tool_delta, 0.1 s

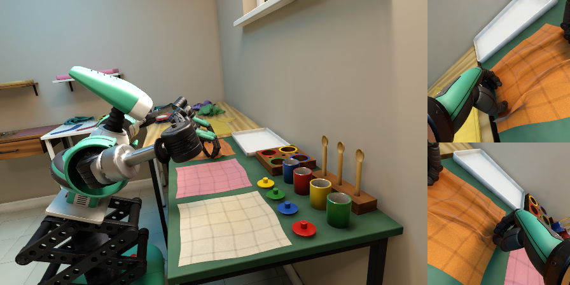R -59 394 1032, 5 100 1, 98 -5 17, 6, tips 15 38 123, 21 58 125, 4 59 125, -12 54 122, -28 56 109. L -93 393 1227, -4 100 -1, -99 -5 -16, 39, tips 15 -19 124, 21 -73 125, 4 -73 125, -12 -75 122, -28 -78 109. Base. Camera 1189, -4 31 95, 99 11 0

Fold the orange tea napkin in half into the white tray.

R500501501500500500501t500499500i500499500r500501500l500500500 L500500507500500500503t500499501i500497501m500495501r500500500l500501500 B500500500
